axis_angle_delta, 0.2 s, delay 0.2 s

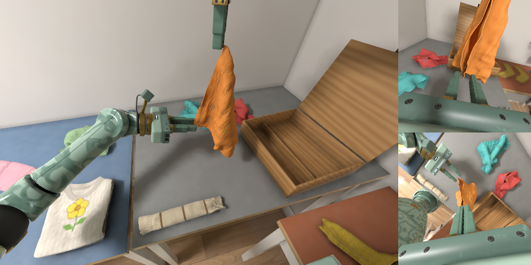R 518 -150 400, 0 0 -100, 84 -54 0, 1. L 528 -87 169, -1 -97 -24, -100 1 1, 22. Base. Head -14 46. Camera 174 -20 503, 68 -17 -72, -25 -97 0

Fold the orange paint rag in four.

right position: 0.0 0.0 0.0; gripper: 0.1
left position: 0.0 -0.1 -0.1; gripper: 1.4
base: 0.0 0.0 0.0
head: 0.2 0.1
